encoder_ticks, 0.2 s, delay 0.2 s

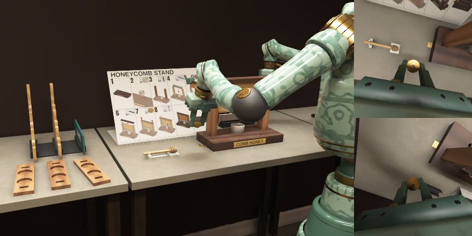R joints 51 46 -47 103 110 -131 -98, 460 -277 163, 0 0 -100, -15 99 0, 30. L joints 42 44 -42 104 84 -99 39, 507 246 133, 29 -17 -94, -51 -86 0, 31. Torso joints 382. Base. Camera -179 1292 509, 57 -77 -28, -80 -60 2
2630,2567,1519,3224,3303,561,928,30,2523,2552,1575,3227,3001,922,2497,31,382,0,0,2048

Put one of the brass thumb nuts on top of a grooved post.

2873,2598,1395,3332,3606,439,1009,24,2523,2552,1575,3227,3001,922,2497,21,382,0,0,2048
